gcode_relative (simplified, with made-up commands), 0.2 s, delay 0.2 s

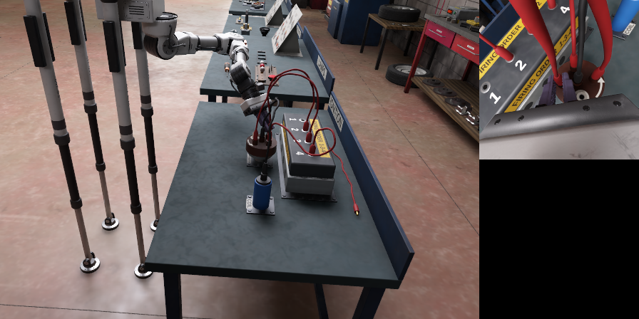R 673 -235 909, 52 -50 -69, -71 -70 -2, 14. Base. Camera 567 -1422 1502, 1 85 -53, 100 3 6

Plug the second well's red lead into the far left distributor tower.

G91 G1 X1.4 Y-0.8 Z-9.6 A0.6 B0.8 C-0.1 S0.0
